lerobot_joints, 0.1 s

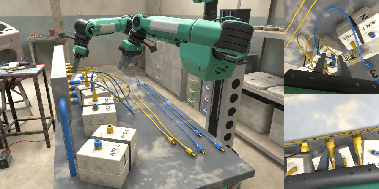R joints 105 2 -104 47 -83 76 -136, 817 -3 1005, 34 0 -94, 0 -100 0, 15. L joints 110 46 -95 110 -88 70 11, 612 150 1037, 39 -26 -88, 78 60 17, 31. Torso joints 533. Base. Camera 852 1073 1270, -32 -88 -36, -94 34 -1
{"right_j1.pos": 105.3, "right_j2.pos": 1.8, "right_j3.pos": -104.5, "right_j4.pos": 46.6, "right_j5.pos": -83.1, "right_j6.pos": 76.1, "right_j7.pos": -135.6, "right_grip.pos": 14, "left_j1.pos": 109.7, "left_j2.pos": 46.1, "left_j3.pos": -94.6, "left_j4.pos": 109.7, "left_j5.pos": -88.4, "left_j6.pos": 70.5, "left_j7.pos": 10.6, "left_grip.pos": 28, "t1.pos": 533.0, "forward.pos": 0.0, "left.pos": 0.0, "turn_left.pos": 0.0}

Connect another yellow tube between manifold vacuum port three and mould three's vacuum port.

{"right_j1.pos": 105.5, "right_j2.pos": 2.1, "right_j3.pos": -104.5, "right_j4.pos": 47.4, "right_j5.pos": -83.2, "right_j6.pos": 75.9, "right_j7.pos": -135.0, "right_grip.pos": 0, "left_j1.pos": 109.8, "left_j2.pos": 46.2, "left_j3.pos": -94.5, "left_j4.pos": 110.0, "left_j5.pos": -88.5, "left_j6.pos": 70.5, "left_j7.pos": 10.8, "left_grip.pos": 28, "t1.pos": 533.0, "forward.pos": 0.1, "left.pos": 0.0, "turn_left.pos": 0.0}
